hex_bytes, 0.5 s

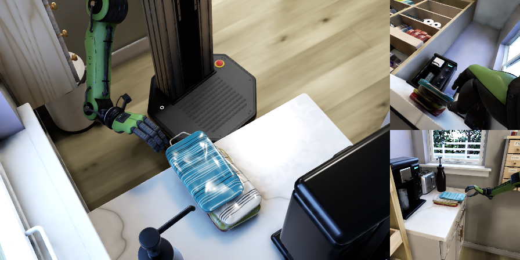R -152 1159 667, 70 45 -56, 35 -89 -28, 32, tips 15 24 124, 21 70 126, 4 70 125, -12 71 122. Camera 2149, -4 85 52, 100 5 0

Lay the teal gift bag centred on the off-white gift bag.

81D8E38C27BF7FF800A64800800800800800800800800800800800800
